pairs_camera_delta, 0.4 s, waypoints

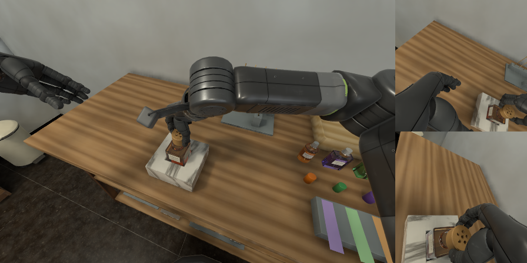R -50 12 433, -1 69 72, -54 -61 58, 40, tips 16 19 124, 24 73 125, 6 74 125, -10 43 56, -22 42 50. L -267 -74 329, 75 50 42, 22 41 -88, 96, tips 15 12 123, 21 -106 124, 4 -106 125, -13 -107 122, -28 -104 102. Base. Head -4 36. Camera 459, 1 -69 -72

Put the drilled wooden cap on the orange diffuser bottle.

R: position x=-6 y=+8 z=-3 rotation rx=+0.1 ry=-25.8 rz=-26.6 grip=-14 thumb thumb_x=+1 thumb_y=+22 thumb_z=-5 index index_x=-1 index_y=-11 index_z=-2 middle middle_x=+0 middle_y=-12 middle_z=-3 ring ring_x=+0 ring_y=+0 ring_z=+0 little little_x=+1 little_y=-1 little_z=+1 | base forward=+0 left=+0 turn_left=+0.0
